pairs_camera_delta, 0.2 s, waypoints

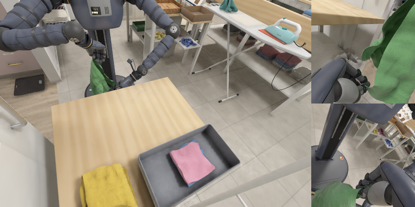R -318 -233 759, -12 62 77, 29 -72 63, 0, tips 15 50 123, 23 54 127, 4 47 125, -13 47 122, -28 49 110. L -279 -109 953, -87 21 45, 15 -76 64, 0, tips 14 -50 122, 22 -55 127, 3 -46 123, -13 -47 122, -28 -49 109. Base. Camera 1389, 12 -62 -77

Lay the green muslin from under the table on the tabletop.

R: position x=+0 y=+0 z=+0 rotation rx=-0.7 ry=+5.9 rz=+6.7 thumb thumb_x=+6 thumb_y=+34 thumb_z=-23 index index_x=-4 index_y=-27 index_z=-13 middle middle_x=+2 middle_y=-12 middle_z=-7 ring ring_x=+0 ring_y=+0 ring_z=+0 little little_x=+0 little_y=+1 little_z=+0 | L: position x=+11 y=-11 z=-4 rotation rx=-0.7 ry=+0.2 rz=-2.3 thumb thumb_x=+7 thumb_y=-32 thumb_z=-20 index index_x=-3 index_y=+27 index_z=-13 middle middle_x=+3 middle_y=+8 middle_z=-5 ring ring_x=+0 ring_y=-1 ring_z=+0 little little_x=+0 little_y=+0 little_z=+0 | base forward=+0 left=+0 turn_left=+0.0
